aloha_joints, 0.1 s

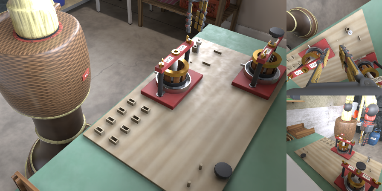R joints -24 23 31 81 0 47 72, 599 248 968, -1 -1 -100, 75 66 -1, 37. Torso joints 265. Camera 663 -780 1530, -19 70 -69, 96 26 0
[-0.412, 0.393, 0.533, 1.405, -0.006, 0.814, 1.261, 0.28, 0.265]

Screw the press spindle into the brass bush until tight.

[-0.466, 0.495, 0.523, 1.320, 0.001, 0.799, 1.022, 0.28, 0.265]
